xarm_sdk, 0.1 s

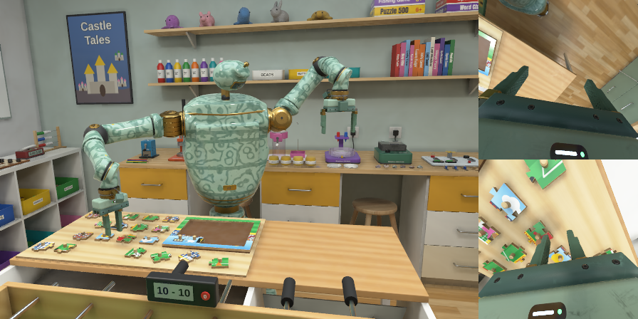R 476 -443 66, 1 1 -100, 71 -70 0, 34. L 353 415 359, 0 0 -100, 0 100 0, 110. Base. Camera 1690 -174 555, -97 14 -21, 15 99 -2
right.set_servo_cartesian([476.1, -442.8, 66.1, -179.8, -1.0, 45.5])
right.set_gripper_position(260)
left.set_servo_cartesian([353.4, 414.5, 359.3, -179.9, 0.0, -180.0])
left.set_gripper_position(850)
base.move(0.0, 0.0, 0.0)

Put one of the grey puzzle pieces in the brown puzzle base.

right.set_servo_cartesian([468.3, -506.1, 65.6, -179.9, -0.4, 38.0])
left.set_servo_cartesian([353.6, 414.6, 359.2, -180.0, -0.1, -180.0])
base.move(0.0, 0.1, 0.0)
